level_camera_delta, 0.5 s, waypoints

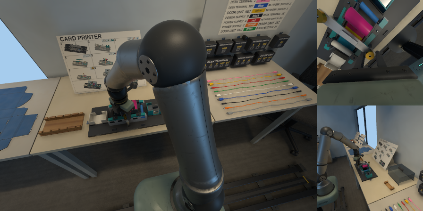R -167 562 397, 0 100 0, 84 0 -54, 33. Base. Head -11 50. Camera 671, 0 77 64, 100 0 0

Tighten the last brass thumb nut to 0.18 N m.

R500500500500382500500 B500500500
